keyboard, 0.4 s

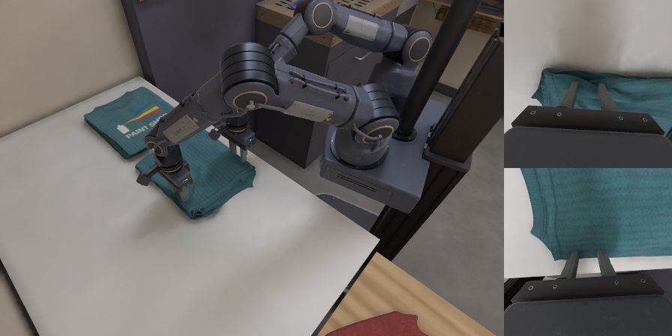R -43 717 690, 0 100 0, -73 0 68, 37. L -217 718 531, 1 100 -1, -72 1 69, 39. Base. Camera 756, 0 75 66, 100 0 0

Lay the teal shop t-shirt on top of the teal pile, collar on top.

R> d17 r17 s21 i1 j1 z12 L> d22 r18 s29 i1 j1 z12
